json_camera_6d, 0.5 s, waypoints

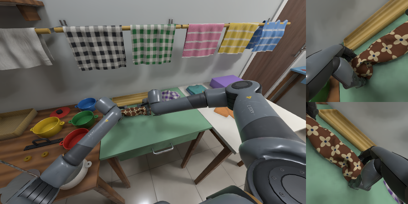R -45 61 740, -2 76 65, -34 -61 71, 47, tips 17 15 124, 26 79 124, 6 78 124, -13 40 67. L -245 94 698, -1 75 66, 32 63 -71, 48, tips 17 -14 124, 26 -79 125, 6 -78 125, -13 -40 66. Base. Head -17 40. Camera 1319, 0 -77 -64
{"right": {"position": [-0.045, 0.061, 0.740], "rotation": [-0.939, 0.212, -0.272, -0.345, -0.614, 0.710], "gripper": 0.047, "thumb": [0.017, 0.015, 0.124], "index": [0.026, 0.079, 0.124], "middle": [0.006, 0.078, 0.124], "ring": [-0.013, 0.040, 0.067]}, "left": {"position": [-0.245, 0.094, 0.698], "rotation": [0.947, -0.209, 0.245, 0.322, 0.628, -0.709], "gripper": 0.048, "thumb": [0.017, -0.014, 0.124], "index": [0.026, -0.079, 0.125], "middle": [0.006, -0.078, 0.125], "ring": [-0.013, -0.040, 0.066]}, "base": [0.000, 0.000, 0.000], "head": [-0.302, 0.699]}

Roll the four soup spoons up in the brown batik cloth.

{"right": {"position": [-0.045, 0.061, 0.741], "rotation": [-0.938, 0.214, -0.273, -0.347, -0.614, 0.709], "gripper": 0.045, "thumb": [0.017, 0.016, 0.124], "index": [0.026, 0.077, 0.125], "middle": [0.006, 0.078, 0.125], "ring": [-0.013, 0.040, 0.067]}, "left": {"position": [-0.245, 0.094, 0.698], "rotation": [0.947, -0.209, 0.245, 0.322, 0.627, -0.709], "gripper": 0.045, "thumb": [0.017, -0.016, 0.124], "index": [0.026, -0.077, 0.125], "middle": [0.006, -0.077, 0.124], "ring": [-0.013, -0.040, 0.067]}, "base": [0.000, 0.000, 0.000], "head": [-0.302, 0.699]}
